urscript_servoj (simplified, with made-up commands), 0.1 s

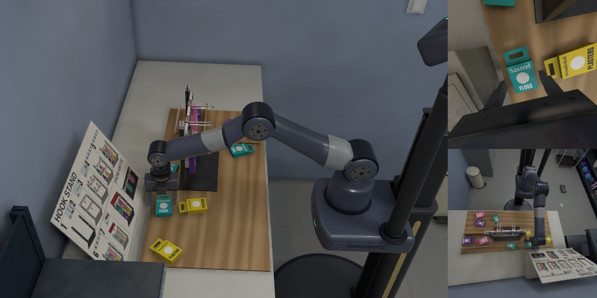R joints 0 71 39 0 70 -96, 702 5 50, 0 0 -100, -99 -12 0, 70. Torso joints 554. Base. Camera 498 1147 1277, 0 -76 -65, -100 -2 3
servoj([-0.0083, 1.2404, 0.6762, -0.0041, 1.2254, -1.6789])
rq_move(93)
set_torso([0.554])
set_base([0.000, 0.000, 0.0000])

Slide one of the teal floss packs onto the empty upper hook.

servoj([-0.0097, 1.2625, 0.6819, -0.0067, 1.1956, -1.6765])
set_base([0.000, 0.000, -0.0002])
